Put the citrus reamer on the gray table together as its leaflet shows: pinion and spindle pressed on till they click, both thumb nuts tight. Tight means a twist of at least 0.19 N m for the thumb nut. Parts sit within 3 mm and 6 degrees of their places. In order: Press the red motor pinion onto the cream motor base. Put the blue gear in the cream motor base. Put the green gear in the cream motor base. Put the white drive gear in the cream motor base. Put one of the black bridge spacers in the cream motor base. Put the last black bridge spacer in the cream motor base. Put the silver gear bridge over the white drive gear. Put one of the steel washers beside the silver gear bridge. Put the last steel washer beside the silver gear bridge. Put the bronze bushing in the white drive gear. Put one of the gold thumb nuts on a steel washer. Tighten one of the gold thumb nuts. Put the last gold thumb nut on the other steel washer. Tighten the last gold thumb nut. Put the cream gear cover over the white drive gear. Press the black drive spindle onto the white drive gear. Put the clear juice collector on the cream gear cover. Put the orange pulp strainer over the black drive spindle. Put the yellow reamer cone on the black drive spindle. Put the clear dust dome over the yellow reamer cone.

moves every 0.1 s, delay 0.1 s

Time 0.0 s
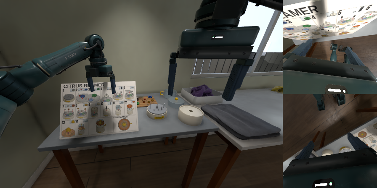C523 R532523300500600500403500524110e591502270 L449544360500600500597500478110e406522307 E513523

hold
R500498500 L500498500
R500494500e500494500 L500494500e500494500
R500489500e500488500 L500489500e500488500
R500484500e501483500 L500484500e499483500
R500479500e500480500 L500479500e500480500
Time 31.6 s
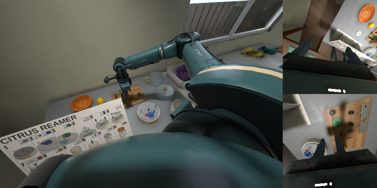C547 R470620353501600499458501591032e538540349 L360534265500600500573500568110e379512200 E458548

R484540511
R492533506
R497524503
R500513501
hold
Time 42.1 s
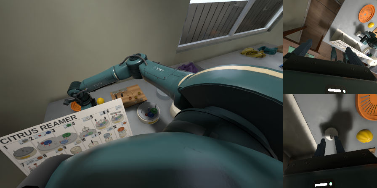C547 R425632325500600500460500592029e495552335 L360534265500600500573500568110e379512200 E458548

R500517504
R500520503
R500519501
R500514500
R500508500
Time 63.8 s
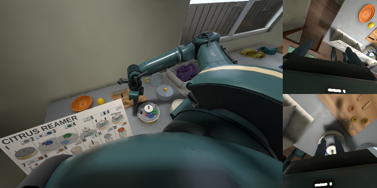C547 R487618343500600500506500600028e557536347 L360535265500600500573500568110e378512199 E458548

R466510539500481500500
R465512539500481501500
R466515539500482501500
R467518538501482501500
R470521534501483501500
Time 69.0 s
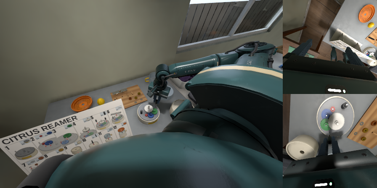C547 R522617339500600500410500545013e592538326 L360535265500600500573500568110e378512199 E458548

R500502500500500501500
R501504499
R501505499
R500505500
R499506500
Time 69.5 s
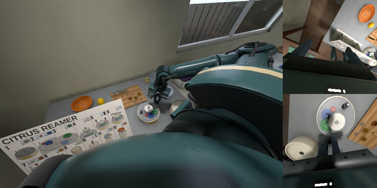C547 R523619339500600500410499544013e592538326 L360535265500600500573500568110e378512199 E458548

R500506500
R500505500
R500505501
R500503501
R500501502
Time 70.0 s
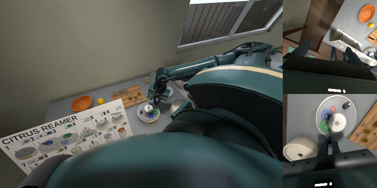C547 R523622339500600500410500544013e591538327 L360535265500600500573500568110e378512199 E458548

R499501501
R499501499
R500501500
R502501501
R501501501
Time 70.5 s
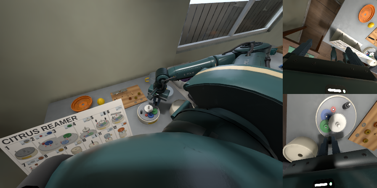C547 R523622339499600500410499544013e591538327 L360535265500600500573500568110e378512199 E458548

R499502501
hold
R500502501
R500504501
R500507500
R500500501
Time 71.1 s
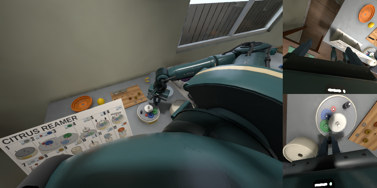C547 R523622339500600500410500544013e591538328 L360535265500600500573500568110e378512200 E458548

R500500500
hold
hold
hold
hold
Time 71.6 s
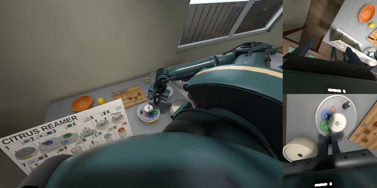C547 R523622339500600500410499544013e591538327 L360535265500600500573500568110e378512199 E458548

hold
R500500499
R500501500
R501501501
R500500501
R499500500
hold
R501501500
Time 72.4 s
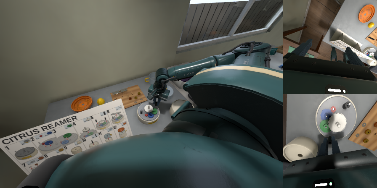C547 R523622339500600500410500545013e591538328 L360535265500600500573500568110e378512199 E458548

R501501501
R499500501
R499500501
hold
R500500500
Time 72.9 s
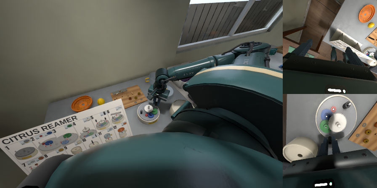C547 R523622339500600500410500544013e591538328 L360535265500600500573500568110e378512199 E458548

hold
hold
R500501500
R500502500
R500503500
R500504501
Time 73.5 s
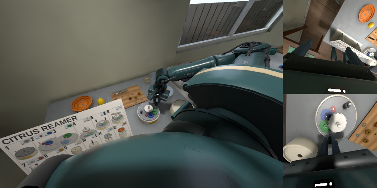C547 R523623339500600500410499545013e591538328 L360535265500600500573500568110e378512199 E458548

R500505501
R500505500
R500506500
R500506500
R499505500
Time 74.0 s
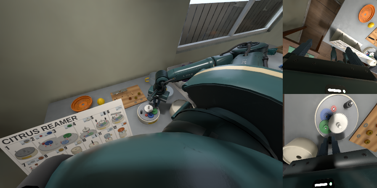C547 R523626339500600500410499544013e590539329 L360535265500600500573500568110e378512199 E458548

R499505500
R500505501
R500505501
R500505501
R500506501
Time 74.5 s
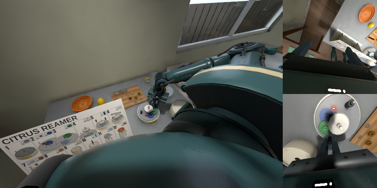C547 R523628339500600500410500544013e589539330 L360535265500600500573500568110e378512199 E458548

R499506501
R499505501
R499504501
hold
hold
